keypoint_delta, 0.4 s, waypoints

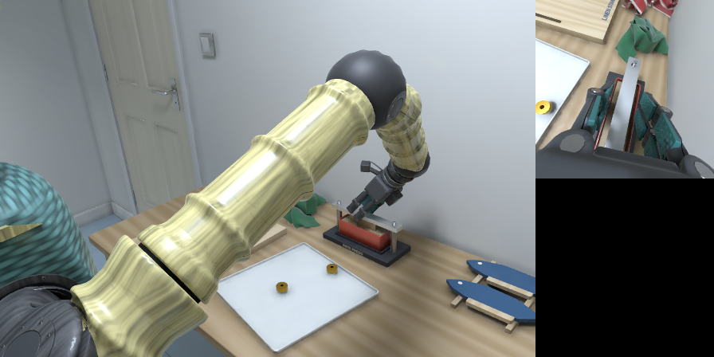R 211 611 1122, -42 78 47, 75 0 66, 46. Base. Camera 730, -4 41 91, 100 9 0

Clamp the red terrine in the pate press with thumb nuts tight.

R499479500500501498499501498 B500500500
